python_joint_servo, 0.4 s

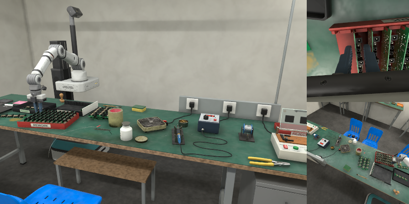R joints 77 62 59 0 58 1, 220 -689 53, 0 -1 -100, 98 21 0, 20. Torso joints 466. Base. Camera 1426 -1806 569, -30 91 -30, 95 31 0
arm.servo_j([1.343, 1.088, 1.036, 0.001, 1.012, 0.020])
arm.gripper.move(0.020)
torso.move(0.466)
base.move(0.000, 0.000, 0.000)

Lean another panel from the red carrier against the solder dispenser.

arm.servo_j([1.343, 1.087, 1.034, 0.001, 1.016, 0.021])
arm.gripper.move(0.000)
